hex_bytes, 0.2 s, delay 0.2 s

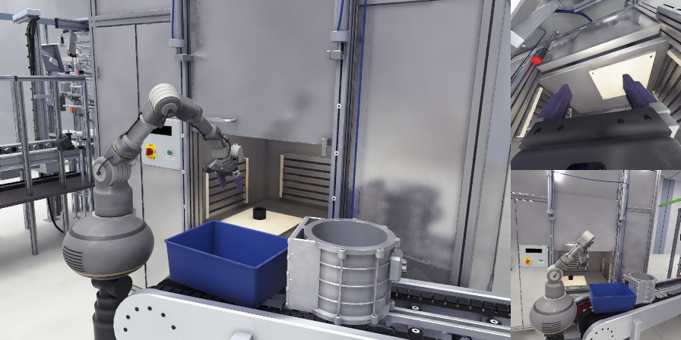R -96 465 1831, 25 93 28, -75 0 67, 94. Camera 931, 0 21 98, 100 -2 0

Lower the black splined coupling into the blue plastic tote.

8537FD8CD800800800000
